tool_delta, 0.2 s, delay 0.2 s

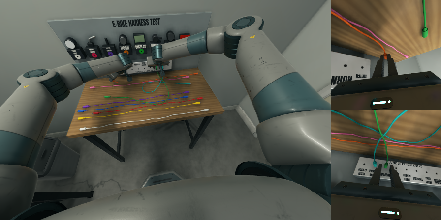R -62 461 727, -12 71 69, -98 0 -17, 28. L -383 507 648, -63 71 33, -46 0 -89, 12. Base. Camera 556, 0 81 59, 100 0 0

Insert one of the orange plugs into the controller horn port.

R512484443523500523500 L481504464518500517488 B500500500
